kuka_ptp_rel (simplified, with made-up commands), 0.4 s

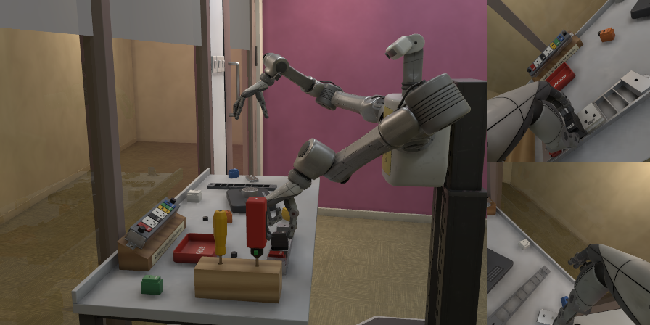R joints 69 73 -34 95 -101 86 -155, 633 -299 1095, 0 0 -100, 99 17 0, 104, tips 9 -10 133, 25 112 135, 7 113 135, -11 113 131. L joints 77 111 -109 143 35 -47 72, 446 444 864, -7 12 -99, -100 0 8, 40, tips 14 -22 134, 26 -78 135, 6 -78 135, -11 -47 60. Torso joints 619. Base. Camera 324 1680 1325, 17 -96 -21, -99 -17 -2

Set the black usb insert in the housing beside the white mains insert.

L: PTP_REL {A1 -0.46, A2 -0.58, A3 -0.20, A4 -0.34, A5 -0.96, A6 0.16, A7 0.81}
L: GRIP(24.9)
